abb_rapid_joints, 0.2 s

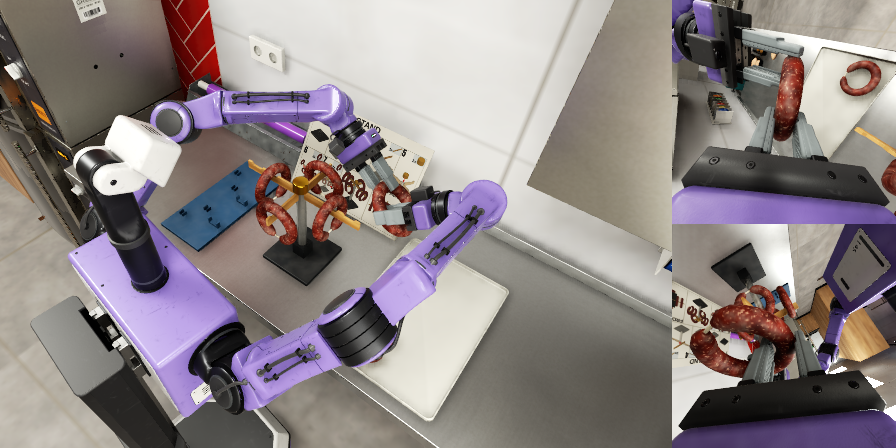R joints 157 31 14 76 64 -123 -36, 476 -218 399, -26 79 -56, -95 -8 31, 31. L joints 136 1 58 59 22 -66 71, 532 -170 406, 3 -80 -60, -31 57 -76, 28. Torso joints 825. Base. Camera -76 -586 1104, 49 45 -75, 70 -71 4
T_ROB_R: MoveAbsJ [157.5,31.2,13.7,76.1,63.9,-123.3,-35.6], vmax, fine, tool0;
T_ROB_R: g_MoveTo 31.4;
T_ROB_L: MoveAbsJ [136.3,0.5,57.5,59.0,21.6,-65.6,71.2], vmax, fine, tool0;
T_ROB_L: g_MoveTo 27.8;
Set_torso [824.8];
Set_base [0.0,0.0,0.0];

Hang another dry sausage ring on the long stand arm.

T_ROB_R: MoveAbsJ [157.4,31.2,13.8,75.9,64.1,-123.6,-35.3], vmax, fine, tool0;
T_ROB_R: g_MoveTo 45.4;
T_ROB_L: MoveAbsJ [136.3,0.6,57.5,59.1,21.6,-65.6,71.2], vmax, fine, tool0;
T_ROB_L: g_MoveTo 0.0;
Set_base [0.2,0.0,0.0];
